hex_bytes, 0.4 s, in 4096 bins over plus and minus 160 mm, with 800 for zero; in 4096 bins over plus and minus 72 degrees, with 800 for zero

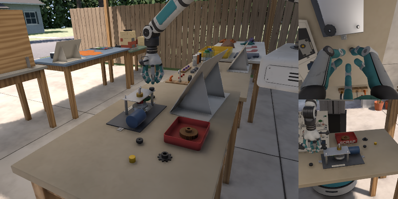R 10 318 1074, 0 100 0, -4 0 100, 36, tips 0 -26 147, 25 -8 147, 15 21 146, -15 21 147, -24 -8 147. Camera 438, -1 37 93, 100 3 0

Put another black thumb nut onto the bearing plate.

7D1935A517FD8093DEC60800800800800800800800800800800800800800800800
